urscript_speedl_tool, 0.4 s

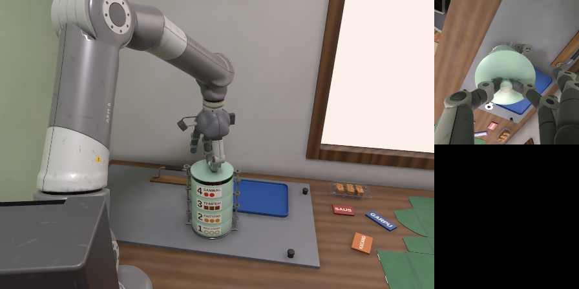R -9 519 906, -2 100 5, -33 -5 94, 19, tips 0 -23 174, 30 94 176, 0 19 177, -30 98 176. Base. Camera 777, 1 45 89, 100 -1 0

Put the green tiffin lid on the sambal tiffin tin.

speedl(in_tool([-0.001, -0.004, 0.032, 0.00, 0.00, 0.00]), a=5)
rq_move(222)
set_thumb([0.000, -0.056, 0.022])
set_index([0.000, 0.000, 0.000])
set_middle([0.000, 0.084, 0.038])
set_ring([0.000, 0.000, 0.000])
set_base([0.000, 0.000, 0.000])
